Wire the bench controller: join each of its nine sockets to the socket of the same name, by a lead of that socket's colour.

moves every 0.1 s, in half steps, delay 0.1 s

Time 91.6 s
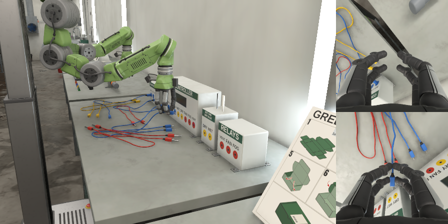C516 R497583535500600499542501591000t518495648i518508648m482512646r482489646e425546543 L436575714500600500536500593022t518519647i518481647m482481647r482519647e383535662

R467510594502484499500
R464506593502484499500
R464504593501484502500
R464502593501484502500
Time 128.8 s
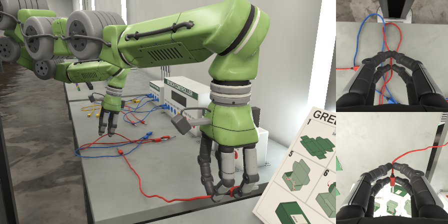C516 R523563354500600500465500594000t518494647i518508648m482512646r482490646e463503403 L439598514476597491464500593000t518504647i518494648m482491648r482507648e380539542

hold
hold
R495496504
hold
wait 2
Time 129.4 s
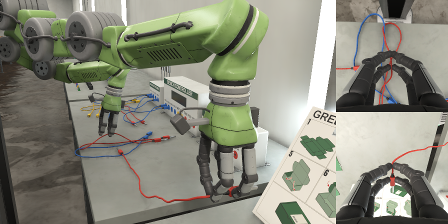C516 R523563354500600500465500594000t518494647i518508648m482512646r482490646e463504403 L439598514476597491464500593000t518504647i518494648m482491648r482507648e380539542

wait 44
R488506531e502496499 L498510494e506522498
R478514565e475558543 L501520487e505520496
R471524596e480558534 L503524483e511520495
R464528610 L503522483
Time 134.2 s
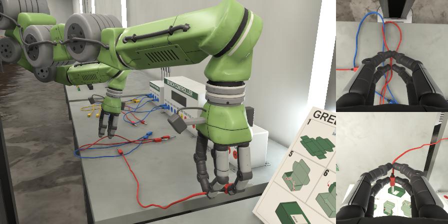C516 R521564360500600500465500594000t518494647i518508648m482512646r482490646e460508408 L440600513476597491465500593000t518504647i518494648m482491648r482507648e381541542

R463526616 L504520485
R463530609 L501520487
R478516568 L500512490
R489506525 L499504496
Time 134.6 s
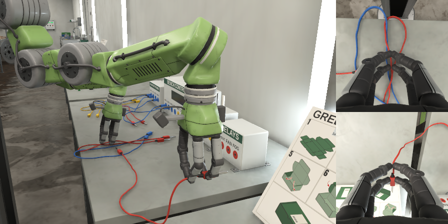C516 R515570383501600499465501594000t518494647i518508648m482512646r482490646e449521424 L441605510476597491465500594000t518504647i518494648m482491648r482507648e383544540

hold
hold
hold
hold
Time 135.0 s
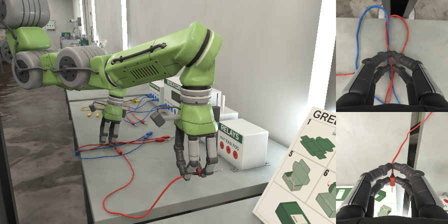C516 R514572386500600500465500594000t518494647i518508648m482512646r482490646e448522425 L441606509476597491465500593000t518504647i518494648m482491648r482507648e383545540

hold
L495498504
L497498502
hold
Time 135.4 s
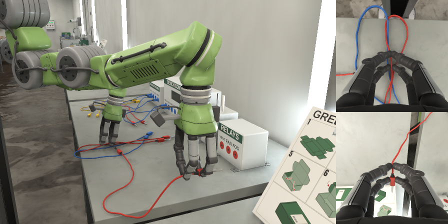C516 R513571386500600500465500594000t518494647i518508648m482512646r482490646e448522425 L441606509476597491464500593000t518504647i518494648m482491648r482507648e383545540

R498498501
hold
R494500512 Lt500479488i500533479m500533480r500467479
R482512553 Lt500488493i500522487m500522488r500478487
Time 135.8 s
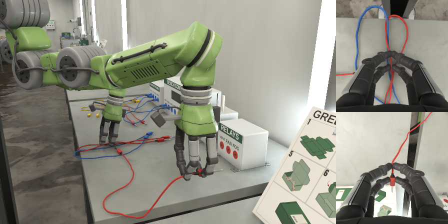C516 R514572386500600500465500594000t518494647i518508648m482512646r482490646e448522425 L441606509476597491464500593000t518504647i518494648m482491648r482507648e383545540

R469524594 Lt500504497i500501495m500504495r500498495
R465528615 L497496502t500514499i500488498m500491498r500511498
R464526618 Lt500513500i500486499m500489499r500513499
R468528615 L498496501i500488501m500488501r500513500
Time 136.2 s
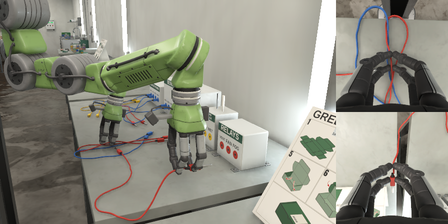C516 R509576402500600499465501594000t518494647i518508648m482512646r482490646e440529435 L441605509476597491464500593001t518510645i518493645m482490645r482509646e383544540

R474530613 L498488501m500495501r500506501
R491534613 L500464503502500493500m500499501r500501501
R512534612 L503440510505500486500
R539532605 L508424524507500482500m500501500
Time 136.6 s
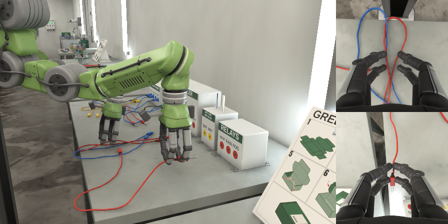C516 R505583426500600499465501594000t518494647i518508648m482512646r482490646e432536446 L441602509478597492464500593022t518519646i518481646m482480647r482520647e382543540

R562530596e525508514 L514420537506500481500e483486507
R576530588e529496513 L520422547507500480500e489494508
R583530580 L521430549509500481500
R585530569 L519442543507500485500
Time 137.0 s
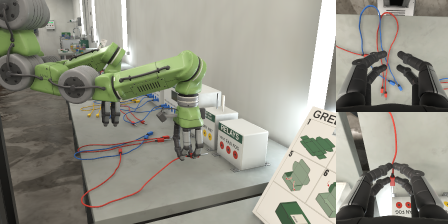C516 R516590447500600499465501594000t518494647i518508648m482512646r482490646e440538452 L445586517492600496464501593022t518519646i518481646m482480647r482519647e378540542

R580528556 L514458532505500489500
R564524537 L505476516
R545516521502500496500 L499492506
R521508509
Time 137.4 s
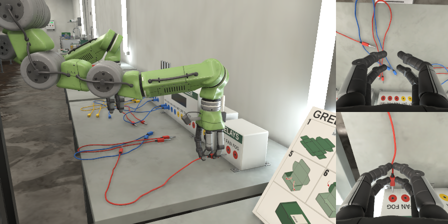C516 R533597459499600499465500594000t518494647i518508648m482512646r482490646e456535456 L448577523500600499464501593022t518519646i518481646m482480647r482519647e377537543

hold
hold
hold
R500498500
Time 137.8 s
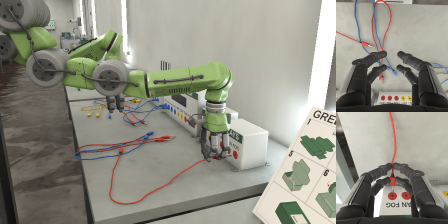C516 R536598460500600500465500594000t518494647i518508648m482512646r482490646e459534457 L448577523500600500464500593022t518519646i518481646m482480647r482519647e377537543

hold
hold
hold
hold
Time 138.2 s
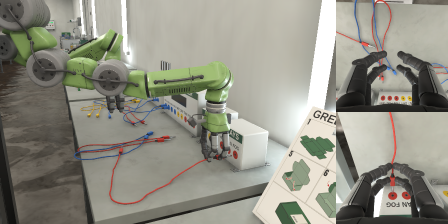C516 R536598460500600500465500593000t518494647i518508648m482512646r482490646e459534457 L448577523500600500464500593022t518519646i518481646m482480647r482519647e377537543

R497496500 L497498500
hold
L497498500
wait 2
R504496505
R510496507
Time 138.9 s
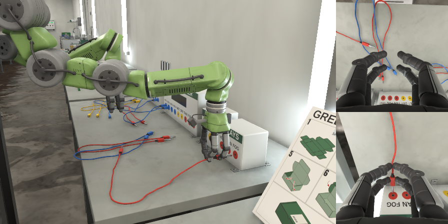C516 R536598460500600500465500594000t518494647i518508648m482512646r482490646e459534456 L448576523500600500464500593022t518519646i518481646m482480647r482519647e377537543

R512496506
R509498506
R508498504
R508498504
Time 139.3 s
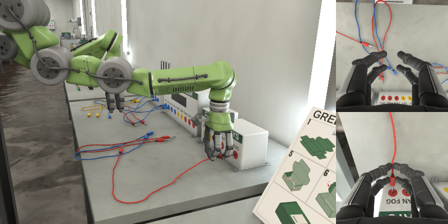C516 R539598461500600500465500594000t518494647i518508648m482512646r482490646e462533457 L448576523500600500464500593022t518519646i518481646m482480647r482519647e377537543

R504500502
hold
hold
hold
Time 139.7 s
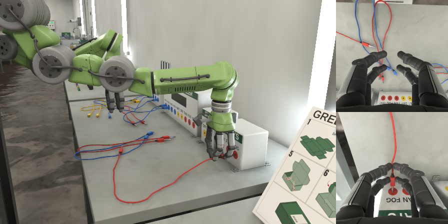C516 R540598461500600500464500593000t518494647i518508648m482512646r482490646e463532457 L448576523500600500464500593022t518519646i518481646m482480647r482519647e377537543

R505496504t500532479i500456467m500459473r500539474
R512498506t500538471i500449455m500452462r500546463
R516498508i500449454m500451461r500546462
R519496509
R520496510
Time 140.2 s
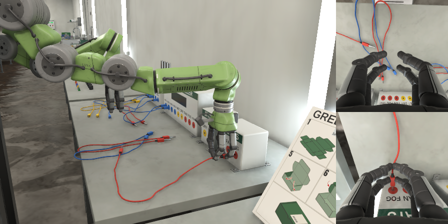C516 R542598462500600500465500594000t518496646i518508647m482512646r482490645e466530458 L448576523500600500464500593022t518519646i518481646m482480647r482519647e377537543

R519496509
R521496509m500452461r500546462
R527494510
R523496511
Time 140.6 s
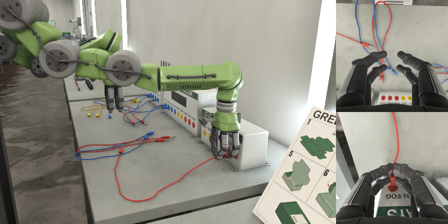C516 R545598463499600500465500594000t518496646i518508647m482512646r482490645e469527458 L448576523500600500464500593022t518519646i518481646m482480647r482519647e377537543

R515496507
R504494502e504494502 Le504510499
R497494500e489508498 Le504508499
R497494500
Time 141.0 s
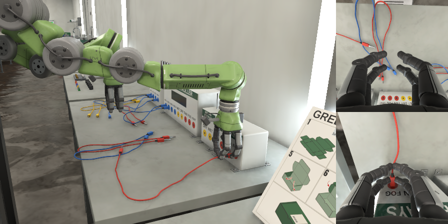C516 R546598464499600500465500594000t518496646i518508647m482512646r482490645e471526459 L448576523500600500464500593022t518519646i518481646m482480647r482519647e378538543

hold
hold
R498494501
Ri500450455 L501502502
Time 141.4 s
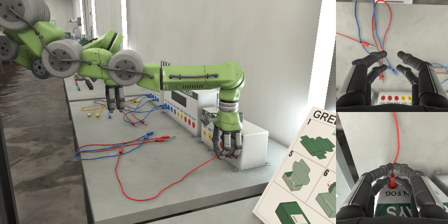C516 R546598463500600500464500593000t518496646i518508647m482512646r482490645e469527459 L448576523500600500464500593022t518519646i518481646m482480647r482519647e378538543

Rt500526482i500460470m500461474r500537475 L525512504
R500494503t500504494i500487490m500485492r500513493 L554524506
Rt500487500i500509499m500504500r500493501 L580536508
Rt501486500i500513500m500507501r500491501 L599546510502498499500
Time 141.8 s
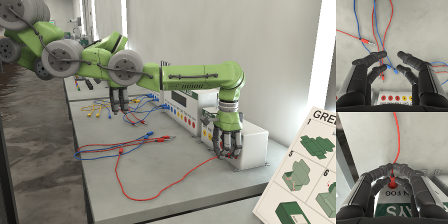C516 R546598464500600500464500593000t518494646i518507647m482512646r482489645e469527459 L454579524500600500464500593022t518519646i518481646m482480647r482519647e383540542

R500492500t501487501i500514501m500508501r500491501 L609550510
R493488498t500495501i500507501m500505501 L609550510
R474474492i500501500m500502500r500499500 L601548510
R452458485500498500500t500501500m500499500 L591544510499498496500
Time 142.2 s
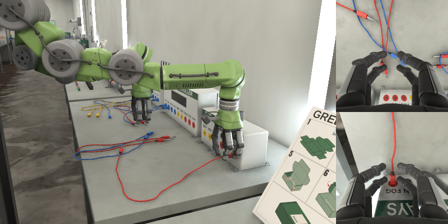C516 R547597463500600500465500594025t519479646i518520646m482520647r482480647e469527458 L476590525498600500463499593022t518519646i518481646m482480647r482519647e403543539

R427444474500484500500t500501500i500499500 L570534508
R406440467498466501500 L549524506
R396444462500446503500 L522512504
R395452461500432503500
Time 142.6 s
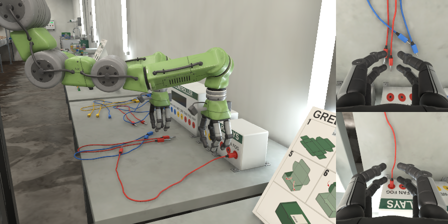C516 R534587458501600500454501589022t518481647i518519646m482519647r482481646e455531456 L493598527499600500463500593022t518519646i518481646m482480647r482519647e416541538

R401460463500428503500 L498500501
R412464468498434504500
R430472475498452504500e446494494 Le503498500
R447480482500472503500e462504495 Le502496499
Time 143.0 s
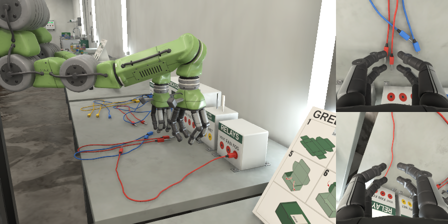C516 R513577451501600500418501557022t518481647i518519646m482519647r482481646e437530453 L493598527500600500463500593022t518519646i518481646m482480647r482519647e417541538

R470488492500488503500e483502497
L498498501
R496500501
hold
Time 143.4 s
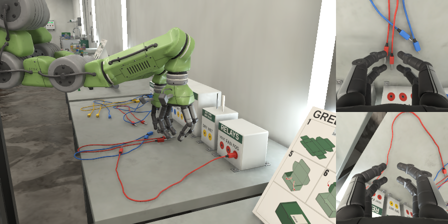C516 R507575448500600500411500546022t518481647i518519646m482519647r482481646e431531452 L494598527500600500463500593022t518519646i518481646m482480647r482519647e417541538

L496500501
L490508507
L485520511500498500500
L487528509
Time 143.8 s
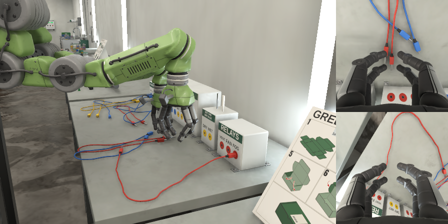C516 R507575448500600500411500546022t518481647i518519646m482519647r482481646e431531452 L493599527500600500463500593022t518519646i518481646m482480647r482519647e417541539

L494528505
R498498501 L498520501
L498512501
L495506506
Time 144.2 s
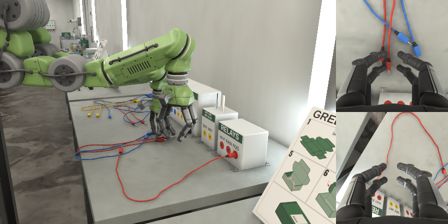C516 R507575448500600500411500546022t518481647i518519646m482519647r482481646e432530452 L492605528500600500462500592022t518519646i518481646m482480647r482519647e415544539

L491508511i500499501
L491510511
L493510508i500497502
L495512504i500496502m500501500
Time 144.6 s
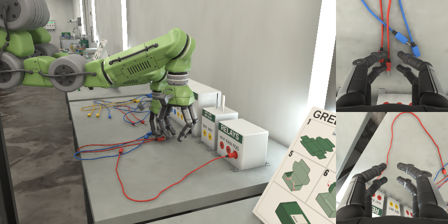C516 R507575448500600500411500546022t518481647i518519646m482519647r482481646e432530452 L491606530500600500462500592020t518519646i518483645m482480647r482519647e415544540

L497514500
L496514498i500494502
Li500492503
Li500490504
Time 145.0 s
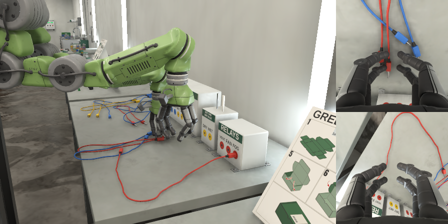C516 R506575448500600500411500546022t518481647i518519646m482519647r482481646e432530452 L492606530501600499462501592017t518519646i518486645m482480646r482519647e415544540

L496512501i500489504m500502500
Li500487504
Li500486504m500501500
Lm500499500
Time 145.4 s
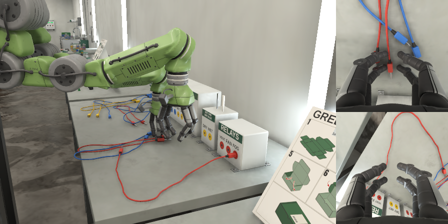C516 R507575448500600500411500546022t518481647i518519646m482519647r482481646e432531452 L492608530500600500462500592021t518519646i518482647m482482646r482519647e415545540

Lm500499500
Li500496501
Li500497501
Li500498501
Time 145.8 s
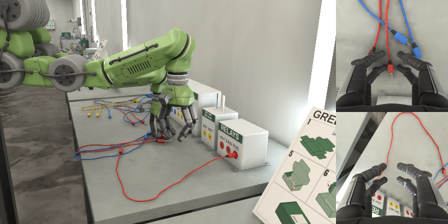C516 R507575448500600500411500546022t518481647i518519646m482519647r482481646e432530452 L492608530500600500462500592026t518519646i518477648m482481646r482519647e415545540

Li500499501
Li500500501
Li500501500
L496500498500496500500t500496500i500508499m500505500r500494499
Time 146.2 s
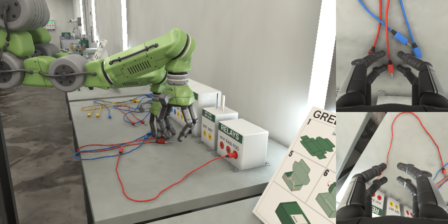C516 R507575448500600500411500546022t518481647i518519646m482519647r482481646e432530452 L492608530500600500462500592026t518519646i518477648m482481646r482519647e415545540

L498500494500490500500i500509498
L498500494500490500500t500496500i500508499m500505500r500495500
L498498497t500496500i500506499m500505500r500496500
Lt500496500i500505500m500505500r500496500
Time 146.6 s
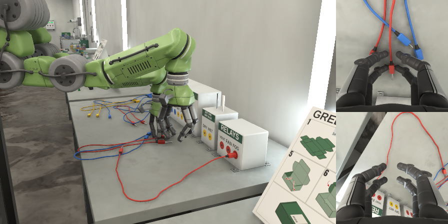C516 R507575448500600500411500546022t518481647i518519646m482519647r482481646e432530452 L492608529500600500457500590014t518515646i518485647m482485647r482514646e415544539

Lt500496500i500505500m500501500r500499500
Lt500496500i500505500
Lt500496501i500505500
L498498501t500496501i500505500
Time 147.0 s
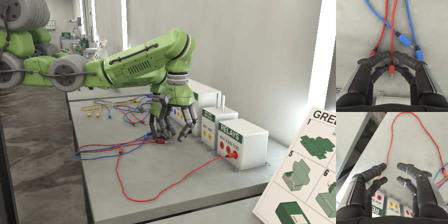C516 R507575448500600500411500546022t518481647i518519646m482519647r482481646e432530452 L491608528500600500457500590004t518510646i518490647m482486647r482514647e415544539

Lt500495500i500506500
Lt500493499i500508499
Lt500496498i500505498m500503499r500497499
Lt500488494i500517492m500514494r500485494
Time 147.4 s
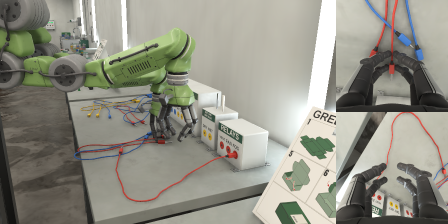C516 R507575448500600500411500546022t518481647i518519646m482519647r482481646e432530452 L492607528500600500457500590001t518508648i518491649m482486647r482514647e415544539

L498498501t500480489i500527484m500525488r500475488
L495480504t500475486i500534479m500530483r500469483
L494452505502498499500m500530484r500470484
L480428510500492500500
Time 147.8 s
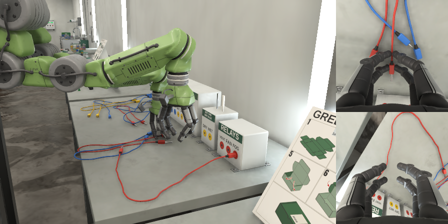C516 R507575448500600500411500546022t518481647i518519646m482519647r482481646e432530452 L491605529500600500457500590000t518508648i518492648m482488646r482511646e415544539

L460414517500484500500r500471484
L436418527500478500500
L418434533500474500500
L404454538500472503500
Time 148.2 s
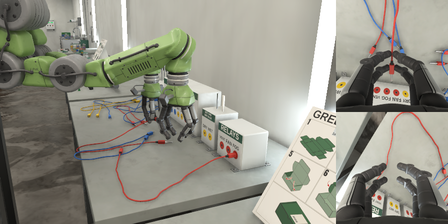C516 R507575448500600500411500546022t518481647i518519646m482519647r482481646e432530452 L482588533501600500446501584000t518508648i518492648m482489646r482511646e408540541

L398472540500472503500
L396488541500472503500e410504516
L396500541500472503500e408508513
L393510541500472503500e404508511
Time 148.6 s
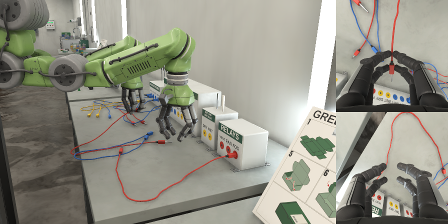C516 R506575448500600500411500546022t518481647i518519646m482519647r482481646e432530452 L461583541502600500430501571000t518508648i518492648m482489646r482511646e388540545

L393516541500472503500e401508507
L395520539501472504500e402508502
L394524538500472503500
L397532535501472502500
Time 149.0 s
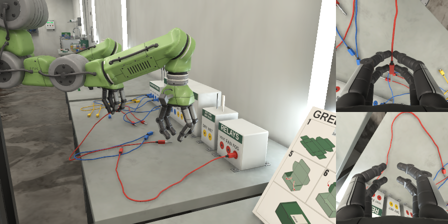C516 R506575448500600500411500546022t518481647i518519646m482519647r482481646e432530452 L440586549501600500417501556000t518508648i518492648m482489646r482511646e367542546

L399544531501472502500
L412558525501474502500
L430570519500476503500
L454568511501482502500
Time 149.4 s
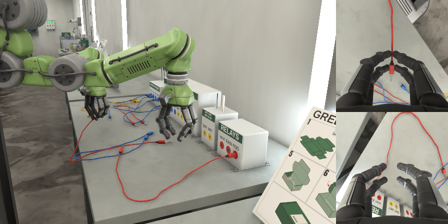C516 R506575448500600500411500546022t518481647i518519646m482519647r482481646e432530452 L420596556501600500408501538000t518508648i518492648m482489646r482511646e346545543

L476558505
L491538501
L496518501500500500500
Le506546501
